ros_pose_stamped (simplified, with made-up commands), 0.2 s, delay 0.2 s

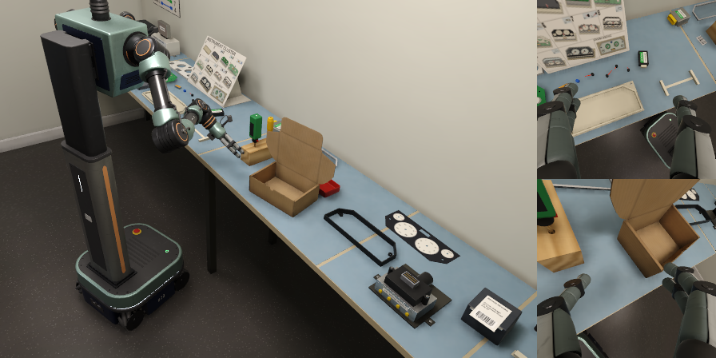R 284 -463 956, 32 -64 -70, -62 -70 36, 102, tips 0 -60 146, 12 59 146, -12 59 146. L 517 221 1118, 47 -39 -79, -64 -77 0, 126, tips 0 75 145, 12 -74 147, -12 -74 147. Base. Camera -937 -1433 1924, 68 45 -58, 58 -81 6
right_pose: {position: {x: 0.2838, y: -0.4632, z: 0.9560}, orientation: {x: 0.882, y: -0.267, z: 0.267, w: 0.283}}
right_gripper: {position: 0.1017}
right_thumb: {thumb_x: 0.0000, thumb_y: -0.0598, thumb_z: 0.1457}
right_index: {index_x: 0.0115, index_y: 0.0590, index_z: 0.1464}
right_middle: {middle_x: -0.0115, middle_y: 0.0590, middle_z: 0.1464}
left_pose: {position: {x: 0.5171, y: 0.2208, z: 1.1183}, orientation: {x: 0.889, y: -0.323, z: 0.305, w: 0.111}}
left_gripper: {position: 0.1261}
left_thumb: {thumb_x: 0.0000, thumb_y: 0.0751, thumb_z: 0.1454}
left_index: {index_x: 0.0115, index_y: -0.0741, index_z: 0.1465}
left_middle: {middle_x: -0.0115, middle_y: -0.0741, middle_z: 0.1465}
base: {forward: 0.0000, left: 0.0000, turn_left: 0.000}

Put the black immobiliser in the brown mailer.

right_pose: {position: {x: 0.2835, y: -0.4631, z: 0.9560}, orientation: {x: 0.882, y: -0.268, z: 0.267, w: 0.282}}
right_gripper: {position: 0.1018}
right_thumb: {thumb_x: 0.0000, thumb_y: -0.0598, thumb_z: 0.1454}
right_index: {index_x: 0.0115, index_y: 0.0593, index_z: 0.1463}
right_middle: {middle_x: -0.0115, middle_y: 0.0593, middle_z: 0.1463}
left_pose: {position: {x: 0.5176, y: 0.2209, z: 1.1184}, orientation: {x: 0.889, y: -0.323, z: 0.305, w: 0.111}}
base: {forward: 0.0019, left: 0.1194, turn_left: -0.003}
